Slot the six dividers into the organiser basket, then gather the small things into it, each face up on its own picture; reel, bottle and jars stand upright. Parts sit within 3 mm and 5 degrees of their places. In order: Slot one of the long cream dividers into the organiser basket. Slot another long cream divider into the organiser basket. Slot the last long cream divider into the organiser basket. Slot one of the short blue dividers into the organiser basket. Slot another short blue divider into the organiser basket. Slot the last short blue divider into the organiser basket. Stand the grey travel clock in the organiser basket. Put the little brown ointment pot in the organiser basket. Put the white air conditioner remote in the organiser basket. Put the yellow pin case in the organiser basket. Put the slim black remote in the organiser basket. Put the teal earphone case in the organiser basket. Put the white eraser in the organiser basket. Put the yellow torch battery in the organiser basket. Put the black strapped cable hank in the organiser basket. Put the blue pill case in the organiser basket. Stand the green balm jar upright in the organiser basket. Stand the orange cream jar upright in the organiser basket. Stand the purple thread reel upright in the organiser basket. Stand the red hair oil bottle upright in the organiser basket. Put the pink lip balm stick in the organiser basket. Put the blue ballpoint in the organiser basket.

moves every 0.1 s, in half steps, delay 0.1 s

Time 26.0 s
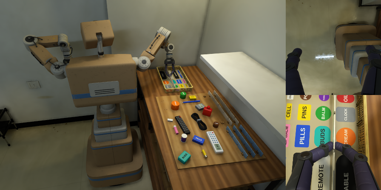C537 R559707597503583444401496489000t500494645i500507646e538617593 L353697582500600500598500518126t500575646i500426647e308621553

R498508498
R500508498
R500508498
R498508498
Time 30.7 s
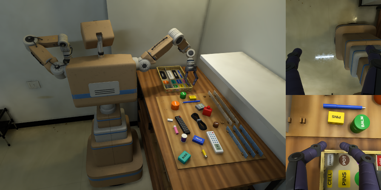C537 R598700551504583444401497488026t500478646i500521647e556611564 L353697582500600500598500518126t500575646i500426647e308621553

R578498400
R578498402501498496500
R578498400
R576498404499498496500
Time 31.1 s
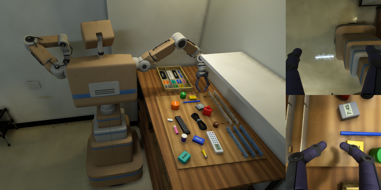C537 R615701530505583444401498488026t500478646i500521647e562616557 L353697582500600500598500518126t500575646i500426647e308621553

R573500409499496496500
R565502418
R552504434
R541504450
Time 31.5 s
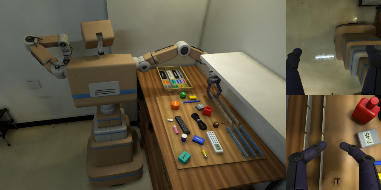C537 R629702513506583444401498487026t500478646i500521647e569629552 L353697582500600500598500518126t500575646i500426647e308621553

R528506466
R518508479
R510510488
R503512494
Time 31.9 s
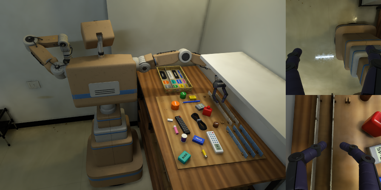C537 R638704503507583444401499487026t500478646i500521647e572639548 L353697582500600500598500518126t500575646i500426647e308621553

R501506496
R500502498500500498500
hold
hold
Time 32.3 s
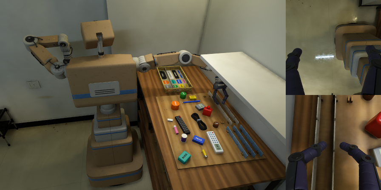C537 R639706503507582444401500486026t500478646i500521647e572640548 L353697582500600500598500518126t500575646i500426647e308621554

R496514497t500505500i500495500
R494530497
R494530497t500505500i500495500
R496520497t500505500i500494500
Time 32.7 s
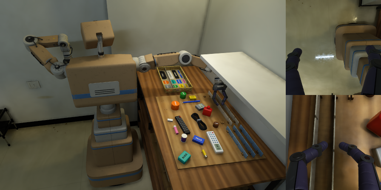C537 R638710503508582444401500486019t500482646i500518647e572642547 L353697582500600500598500518126t500575646i500426647e308621554

R498508498t500505500i500495500
Rt500505500i500494500
Rt500505500i500494500
Rt500505500i500494500
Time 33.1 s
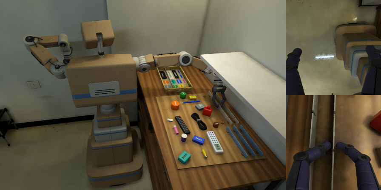C537 R638713503508582444401500486008t500488646i500512647e573643547 L353697582500600500598500518126t500575646i500426647e308621554

Rt500505500i500494500
Rt500501499i500498499
Rt500509495i500486492
Rt500518490i500473484
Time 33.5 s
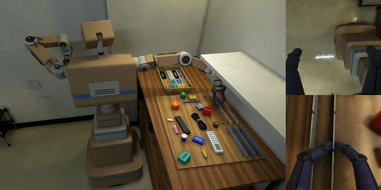C537 R638713503508582444401500486000t500491647i500508648e573643547 L353697582500600500598500518126t500575646i500426647e308621554

R498494498t500523486i500467477
R498478498i500468479
R498462502t500522487
R496458511t500521488i500468479
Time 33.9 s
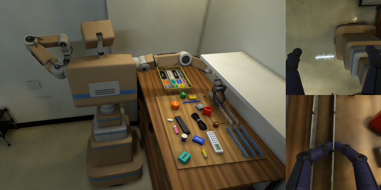C537 R638711503508582444401500486000t500493645i500506646e572642547 L353697582500600500598500518126t500575646i500426647e308621554

R492460523502500500500
R489466541504500503500
R486472558503500505500
R483476574503500505500
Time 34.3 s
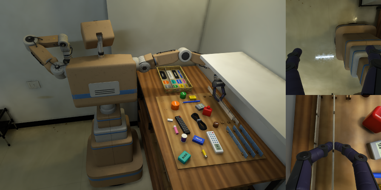C537 R637703508507583445401499486000t500493645i500506646e571636550 L353697582500600500598500518126t500575646i500426647e308621554

R479482584505500505500
R477486596507500505500
R476490603507500507500
R471490607505502507500
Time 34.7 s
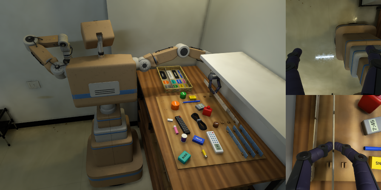C537 R633700527505585447401497486000t500493645i500506646e568633560 L353697582500600500598500518126t500575646i500426647e308621554

R467492610505502505500
R458494612506502503500
R452492611506502503500
R445492604
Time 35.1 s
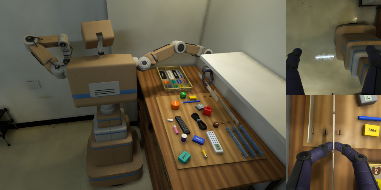C537 R625699552501586449401493486000t500493645i500506646e563631573 L353697582500600500598500518126t500575646i500426647e308621553

R440492599502500500500
R433492596500502498500
R425492594499502496500
R422494588497502495500
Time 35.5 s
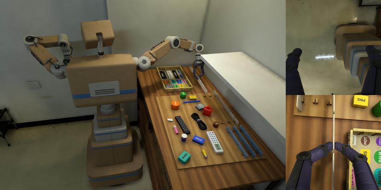C537 R614698572501586450401493486000t500493645i500506646e553627585 L353697582500600500598500518126t500575646i500426647e308621553

R420494586497502493500
R426498574497502495500
R436502564499500496500
R451508550498500498500
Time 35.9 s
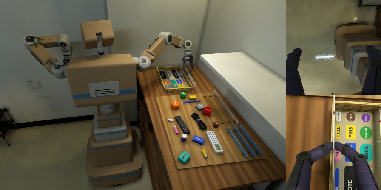C537 R597697591505585447401498487000t500493645i500506646e541624594 L353697582500600500598500518126t500575646i500426647e308621553

R463510536
R478514519500502500500
R491516505
R496510499
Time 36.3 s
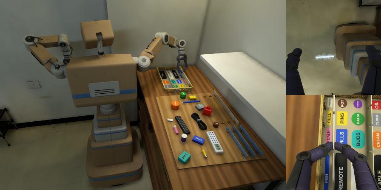C537 R587700602506584446401500488000t500493645i500506646e536626599 L353697582500600500598500518126t500575646i500426647e308621553

hold
hold
hold
hold
R499498494502502502500
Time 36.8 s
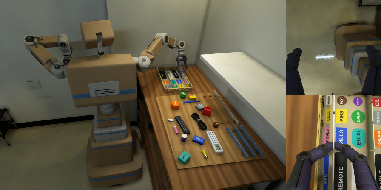C537 R586702602506584446401499488000t500493645i500506646e536627599 L353697582500600500598500518126t500575646i500426647e308621553

R500500490501502506500
hold
hold
hold
